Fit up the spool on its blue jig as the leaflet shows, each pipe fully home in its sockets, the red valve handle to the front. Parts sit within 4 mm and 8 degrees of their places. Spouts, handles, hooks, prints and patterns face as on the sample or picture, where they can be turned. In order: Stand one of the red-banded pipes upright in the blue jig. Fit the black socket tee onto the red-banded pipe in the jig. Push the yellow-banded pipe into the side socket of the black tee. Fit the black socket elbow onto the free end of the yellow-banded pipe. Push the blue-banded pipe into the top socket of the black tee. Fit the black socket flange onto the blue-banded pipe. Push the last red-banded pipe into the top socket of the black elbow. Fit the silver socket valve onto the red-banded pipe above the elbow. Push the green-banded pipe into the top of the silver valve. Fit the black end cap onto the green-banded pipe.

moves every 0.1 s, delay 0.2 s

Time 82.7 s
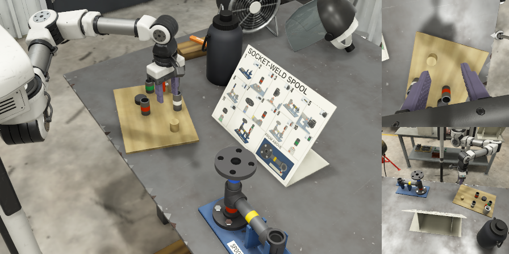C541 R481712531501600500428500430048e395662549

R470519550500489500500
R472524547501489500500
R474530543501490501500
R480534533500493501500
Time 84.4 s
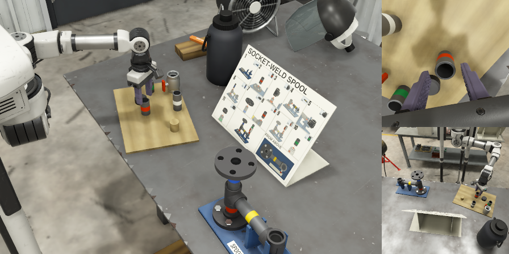C541 R460742566500600500450500414048e371678546

R500513500
R500507500
R500502500
hold
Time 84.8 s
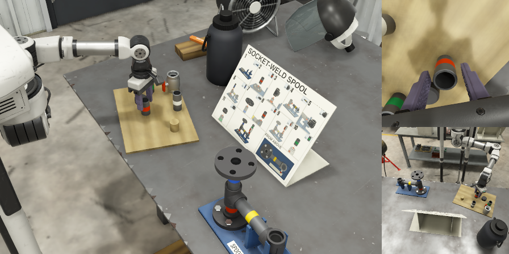C541 R460748566501600500450500413048e371682546

hold
R500500500500500500460
R500500500500500500460
R500500500500500500460
hold
R500500500500500500460
R500500500500500500490
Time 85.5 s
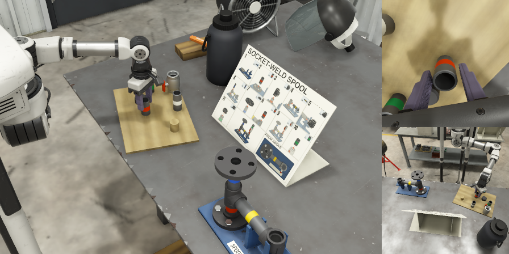C541 R460749566501600500450500413035e371682546

R500500500500500500490
R500500500500500500490
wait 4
R501491500e500500500
R503480498
R510469492
R519463486
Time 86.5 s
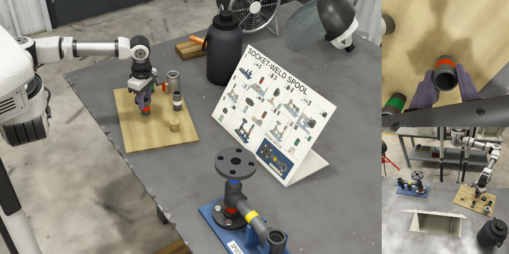C541 R460748566501600500450500413033e371682546

R532466476
R542473468
R548480463
R549486462
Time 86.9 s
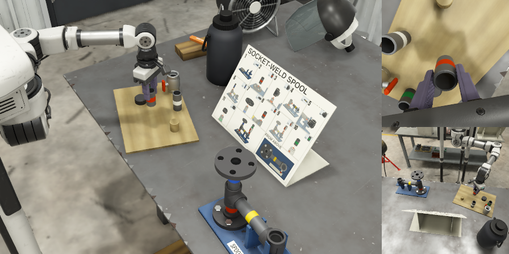C541 R468733560501600500450500413033e378675548

R550488462
R550488463
R550489462
R550489461e553497492
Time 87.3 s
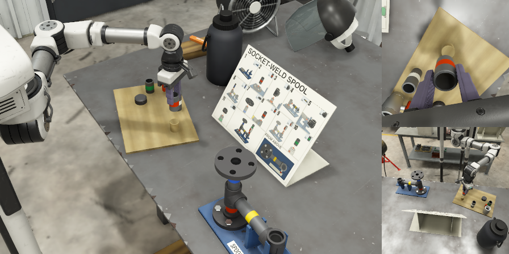C541 R489727543500600500450500413033e399671550

R550488461500501499500
R549489461
R548489460
R546489458500500500500
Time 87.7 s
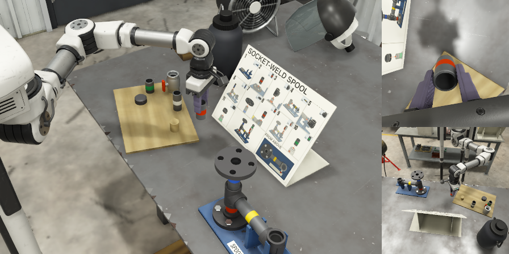C541 R511722526501600499450500414033e423668547

R544489456
R542489454
R540489452
R537490449
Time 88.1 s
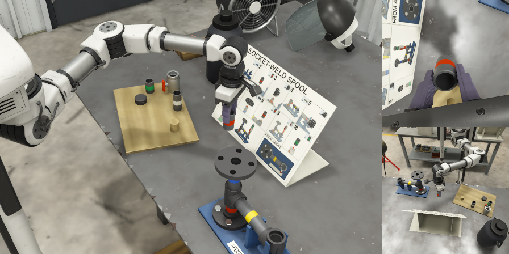C541 R532717508500600499449499414033e446665536

R533490447
R529491444
R523491442500501500500
R517492440
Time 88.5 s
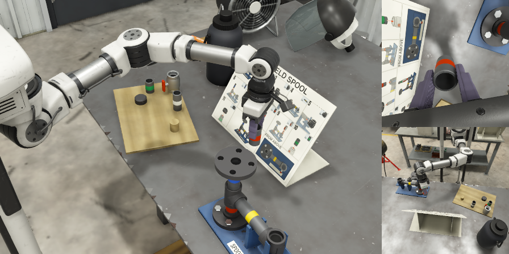C541 R548713485500600499449499414033e464663520

R509493438
R503495437500500499500
R498495437
R495496437
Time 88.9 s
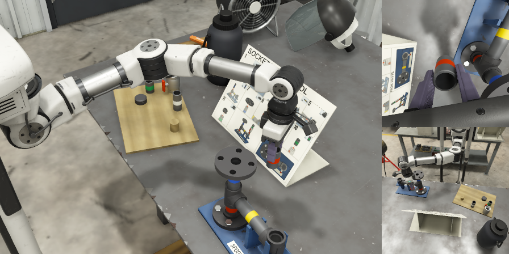C541 R556710459500600499449499414033e477661503

R493497437
R493499438
R494504445
R495509455
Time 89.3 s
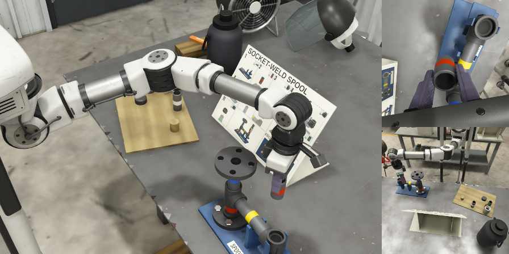C541 R554708431500600499449500414033e483660487

R496514471
R498514485
R500509495
hold
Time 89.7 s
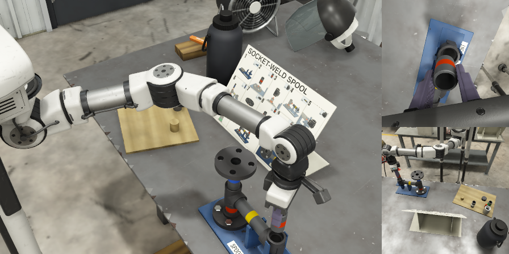C541 R551712411500600500449500414033e486661475

hold
hold
R499500500
R499503500
R500504500
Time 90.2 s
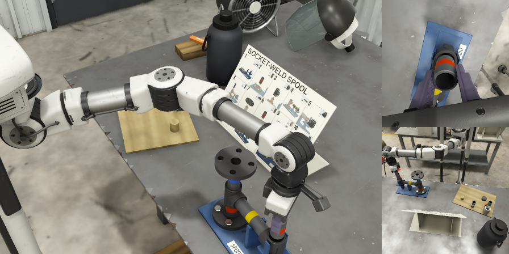C541 R551715410501600499449500414033e486663474

R500503500
R500502500e501506500
R500503500e501506500
R500505500
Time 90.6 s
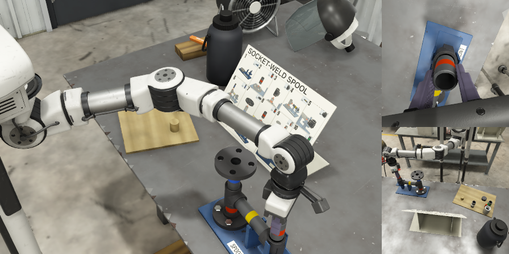C541 R551716410500600499449499414033e487663474

R500505500
R500505500
R500505499
R500505499
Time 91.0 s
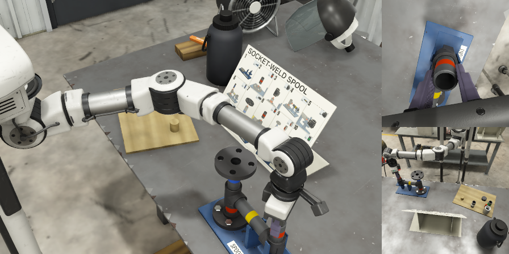C541 R551718410500600499449500414033e487666474

R500503500
hold
hold
R500500500
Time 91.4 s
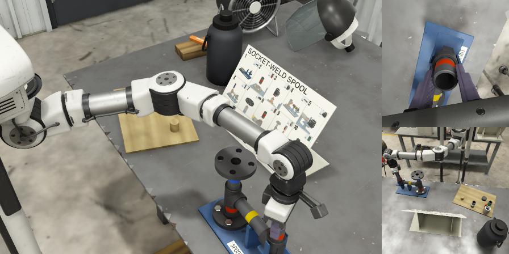C541 R551720410501600499449500414033e487666474

hold
hold
hold
R500500500500500500516
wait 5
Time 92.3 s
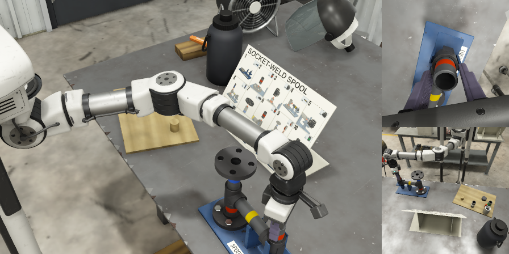C541 R551720410501600499449500414048e487666474

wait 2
R500492500500500500518
R500482501
R498470505
R495462512
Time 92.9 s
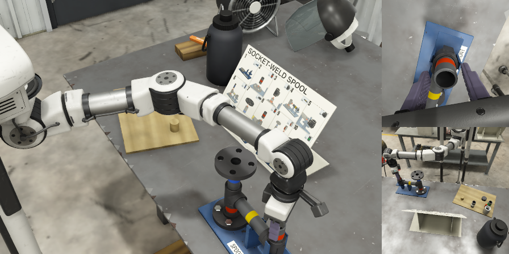C541 R551718410501600499449500414049e487666474

R491461528501498500500
R485466542500497501500
R482476552500497501500
R480484556500497500500
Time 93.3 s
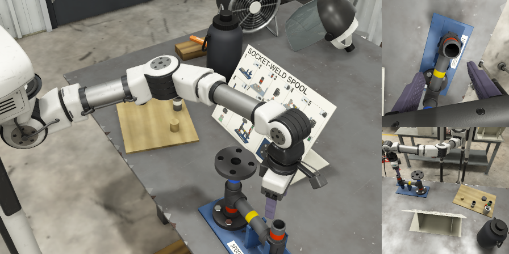C541 R548702418501600500450500413067e485658479

R479489558500496500500
R479491558500496501500
R479492559500496501500
R479492558500496501500
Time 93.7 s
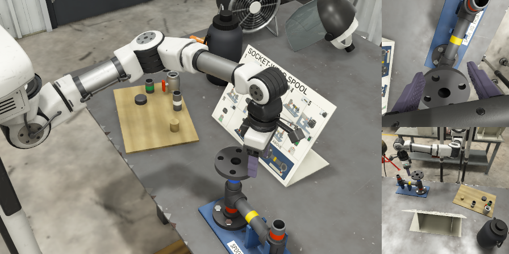C541 R540695443501600499455500411067e475653501

R479492558501496501500
R480493558501496500500e467502535
R480496558500496500500e464503534
R479498558500496501500e460491529
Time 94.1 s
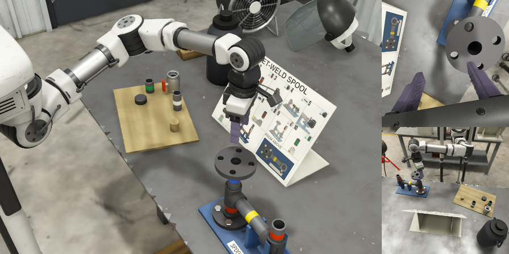C541 R531691468501600500460500408067e461652520

R479499558500497501500e459489525
R479501558500497500500
R479504558500496500500
R480506558500496501500
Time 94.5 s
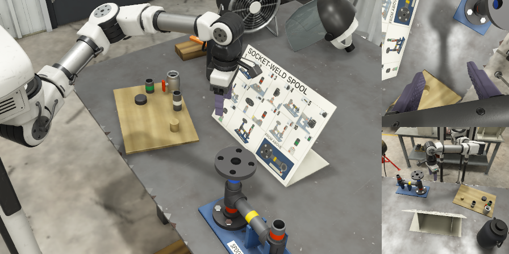C541 R522690494501600500465500406067e444650533

R480508558501496501500
R480510558501496500500
R479512557500496500500
R479513557500496500500
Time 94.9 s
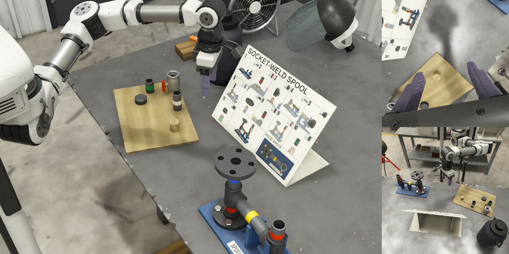C541 R513693520500600500471500404067e429652542

R480515557500496500500
R481517556500496500500
R481518555501497500500
R480519555501497500500
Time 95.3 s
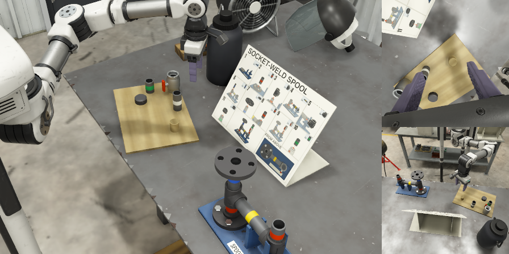C541 R504700545500600499477500403067e416657547

R480520555500496500500
R481520555500496500500
R481520555501497500500
R481522554501497500500
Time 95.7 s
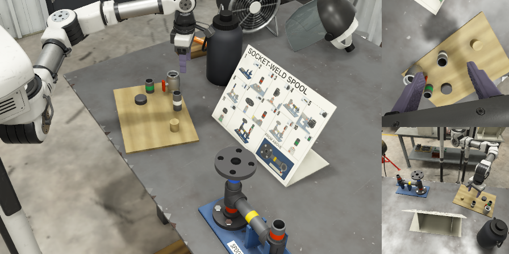C541 R495708569501600499482500402067e408662549

R482527551500496500500
R484532547500496500500
R488536535
R493536523501499500500
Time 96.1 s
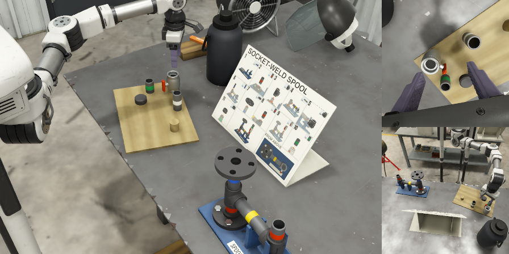C541 R488717590500600499487499401067e407667550

R497530511
R499521504
R500511501
hold
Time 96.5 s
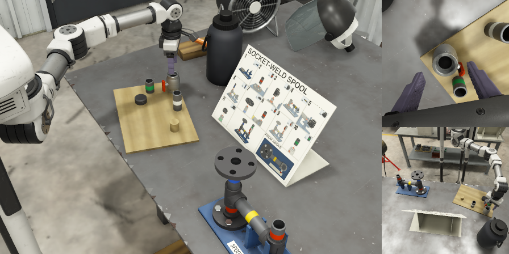C541 R484733601500600500489500401067e409674550

hold
hold
R500506500
R499513499500499499500
R499518499
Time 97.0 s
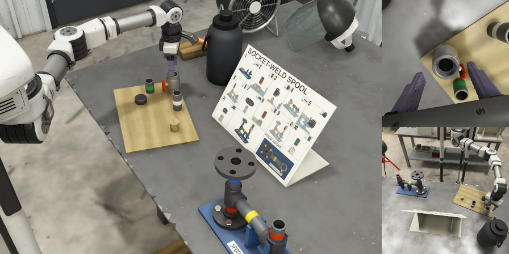C541 R484735601500600500489500401067e409676550

R500519500
R501519500
R500519500
R500517500
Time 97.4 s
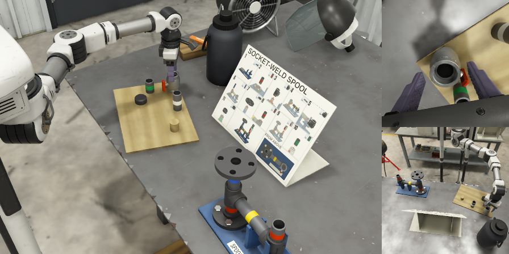C541 R484741601501600500490500401067e408679550

R500514500
R500508500
R500503500
hold
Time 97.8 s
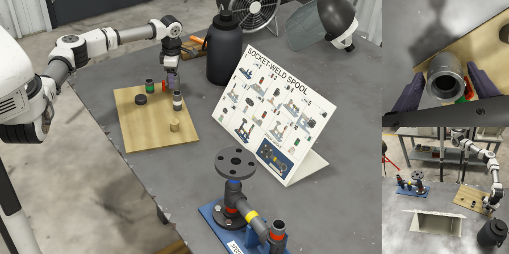C541 R484749601501600500490500401067e409683550

hold
R500500500500500500460
R500500500500500500460
R500499500500500500460
hold
R500500500500500500460
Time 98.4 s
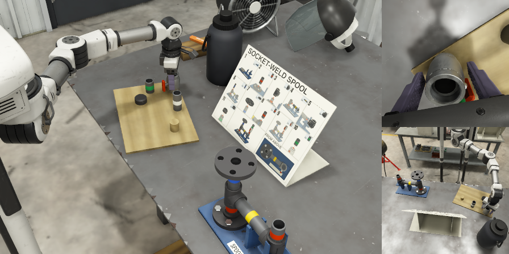C541 R484750601501600500490500401061e409683550

R500500500500500500490
R500500500500500500490
R500500500501500500490
hold
R500500500500500500500
hold
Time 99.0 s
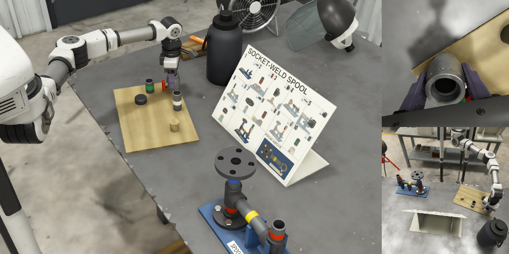C541 R484750601501600500490501401051e409683550

hold
hold
R500491499
R501481498
R504467492
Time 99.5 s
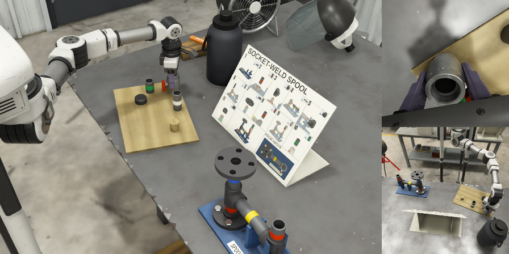C541 R484750601501600500490500401051e409683550

R508458484e498484501
R515456473
R521459462500501500500
R524464455
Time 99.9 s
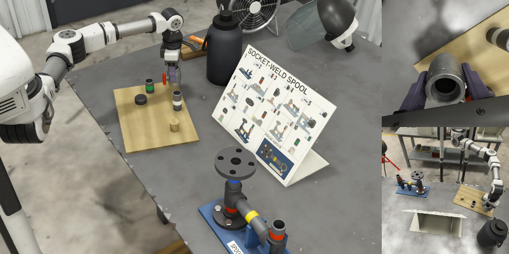C541 R486738598501600500490501401051e407678550

R526468452
R527472450
R526473450500501500500
R526473450
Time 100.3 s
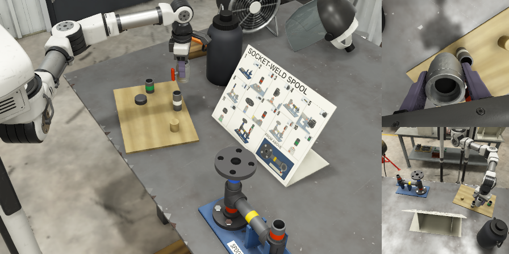C541 R496722579501600501489501401051e409670550

R526472450499501500500
R527473450499501500500
R526474450
R525475448500501500500
